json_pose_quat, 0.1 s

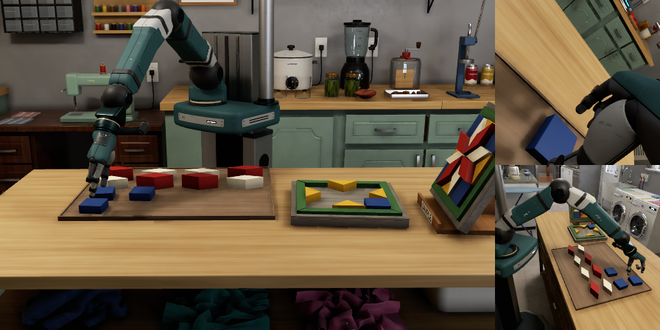R 713 221 69, 11 -16 -98, 84 54 1, 45, tips 15 6 125, 15 88 126, 6 44 74. Base. Camera 1538 1348 506, -76 -60 -27, -62 79 -1
{"arm": {"position": [0.713, 0.221, 0.069], "rotation": [0.088, 0.476, 0.874, -0.044], "gripper": 0.045, "thumb": [0.015, 0.006, 0.125], "index": [0.015, 0.088, 0.126], "middle": [0.006, 0.044, 0.074]}, "base": [0.000, 0.000, 0.000]}

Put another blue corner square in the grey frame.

{"arm": {"position": [0.719, 0.210, 0.068], "rotation": [0.091, 0.475, 0.874, -0.049], "thumb": [0.015, 0.005, 0.125]}}
